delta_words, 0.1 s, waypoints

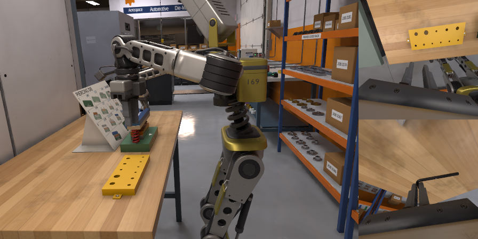R -209 348 1620, 33 92 23, -75 11 65, 6. L -147 200 774, 0 100 0, 41 0 91, 23. Base. Camera 1283, -1 25 97, 100 4 0

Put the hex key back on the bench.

R down 28 away 36 tipaway 10 cw 6 tipright 2 close 6 L right 0 tipaway 0 B499500500
